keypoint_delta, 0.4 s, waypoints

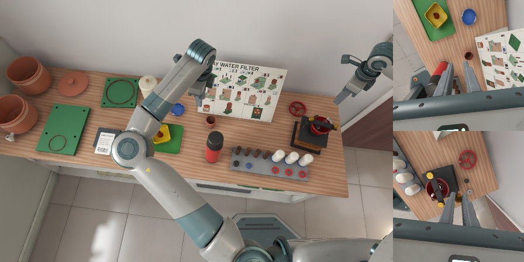R 583 867 520, 1 100 1, 66 -2 75, 16. L 14 827 491, 0 100 0, 32 0 95, 25. Base. Camera 1827, 0 92 40, 100 0 0

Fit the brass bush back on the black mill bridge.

R466514435515500505480501489 L500501500500499500500499500 B500500500
